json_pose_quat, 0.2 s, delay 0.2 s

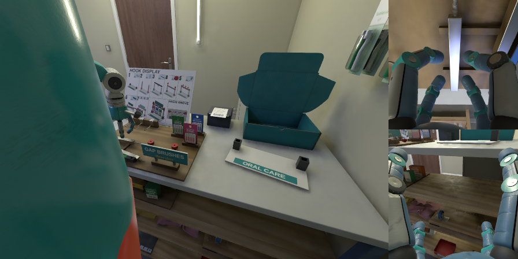R 301 -62 815, 48 88 5, 62 -30 -73, 126, tips 0 -73 123, 72 0 123, 0 72 123, -72 0 123. L 148 674 914, -8 11 -99, -10 -99 -11, 36, tips 0 25 124, 25 0 123, 0 -25 123, -25 0 124. Base. Head 57 30. Camera 124 76 1226, 47 73 -50, 84 -54 0
{"right": {"position": [0.301, -0.062, 0.815], "rotation": [0.587, -0.683, -0.087, -0.426], "gripper": 0.126, "thumb": [0.000, -0.073, 0.123], "index": [0.072, 0.000, 0.123], "middle": [0.000, 0.072, 0.123], "ring": [-0.072, 0.000, 0.123]}, "left": {"position": [0.148, 0.674, 0.914], "rotation": [0.055, -0.996, 0.049, 0.044], "gripper": 0.036, "thumb": [0.000, 0.025, 0.124], "index": [0.025, 0.000, 0.123], "middle": [0.000, -0.025, 0.123], "ring": [-0.025, 0.000, 0.124]}, "base": [0.000, 0.000, 0.000], "head": [0.998, 0.527]}

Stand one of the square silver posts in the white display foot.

{"left": {"position": [0.147, 0.673, 0.900], "rotation": [0.056, -0.996, 0.050, 0.045], "middle": [0.000, -0.024, 0.124]}, "head": [0.996, 0.527]}
